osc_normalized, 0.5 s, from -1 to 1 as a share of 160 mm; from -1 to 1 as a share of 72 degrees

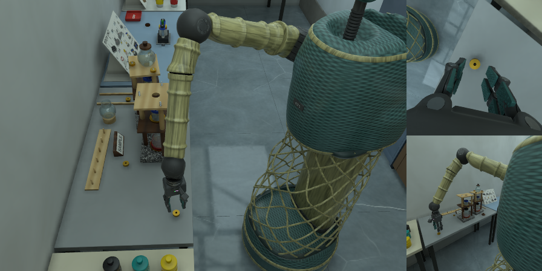R 727 11 815, 0 -1 -100, 99 -13 0, 46. Base. Camera 993 786 1972, -32 -65 -69, -91 42 2

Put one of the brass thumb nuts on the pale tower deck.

[-0.003, 0.038, -0.143, 0.002, 0.004, 0.004, 0.17, 0.000, 0.000, 0.000]
